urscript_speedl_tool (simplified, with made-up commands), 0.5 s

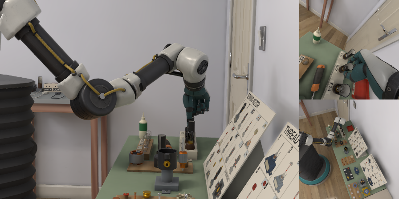R 132 280 1350, 0 100 0, 21 0 98, 12, tips 16 29 124, 15 69 125, 6 43 74, -10 40 66, -22 39 60. Base. Camera 357, 0 15 99, 100 -1 0

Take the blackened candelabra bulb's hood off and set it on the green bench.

speedl(in_tool([0.000, -0.006, -0.008, 0.00, 0.00, 0.00]), a=5)
rq_move(255)
set_thumb([0.002, 0.028, -0.010])
set_index([0.004, -0.038, -0.008])
set_middle([0.000, 0.000, -0.011])
set_ring([0.000, 0.000, -0.009])
set_little([0.003, 0.002, -0.009])
set_base([0.000, 0.000, 0.000])
